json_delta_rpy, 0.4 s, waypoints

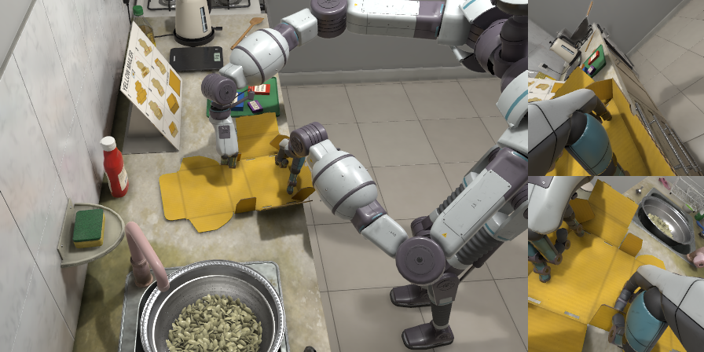R 832 -99 944, 1 -32 -95, -1 95 -32, 0, tips 24 47 132, 29 65 135, 8 56 79. L 656 -35 922, 23 10 -97, -14 99 7, 84, tips 21 14 152, 19 -127 153, 9 -54 92. Base. Camera 842 1146 2112, -7 -70 -71, -100 9 1

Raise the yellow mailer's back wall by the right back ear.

{"right": {"position": {"x": -22.6, "y": -8.7, "z": 11.4}, "rotation": {"roll": 1.3, "pitch": -4.3, "yaw": 1.6}, "thumb": {"thumb_x": 2.8, "thumb_y": 15.4, "thumb_z": -8.3}, "index": {"index_x": 2.5, "index_y": -15.8, "index_z": -11.0}, "middle": {"middle_x": 0.0, "middle_y": 0.1, "middle_z": 0.0}}, "left": {"position": {"x": 0.6, "y": 1.2, "z": -15.0}, "rotation": {"roll": 2.0, "pitch": 0.7, "yaw": 0.5}, "thumb": {"thumb_x": 0.1, "thumb_y": 0.0, "thumb_z": 0.2}, "index": {"index_x": 5.1, "index_y": -3.7, "index_z": -0.6}, "middle": {"middle_x": 0.0, "middle_y": 0.0, "middle_z": 0.1}}, "base": {"forward": 0.0, "left": -0.1, "turn_left": 0.0}}
